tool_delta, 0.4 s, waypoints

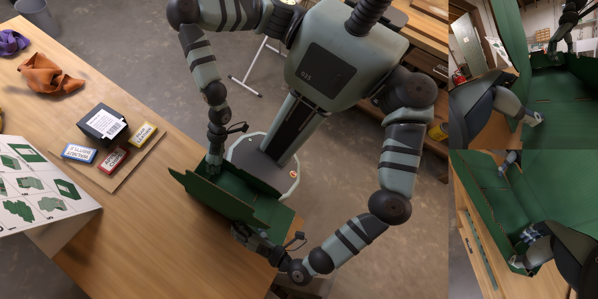R 60 746 317, 10 99 9, -19 11 -98, 43, tips 13 12 105, 18 67 105, 3 67 105, -10 69 103. L 164 777 110, -23 67 70, 94 35 -3, 75, tips 15 2 103, 17 -82 106, 3 -89 105, -11 -90 102. Base. Camera 805, 10 89 44, 99 -11 0

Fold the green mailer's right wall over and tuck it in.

R498500501501500500499t499501499i500500500m500500500r498497499 L498503504499500501499t493503499i501507502m500500500r500500500 B500500500
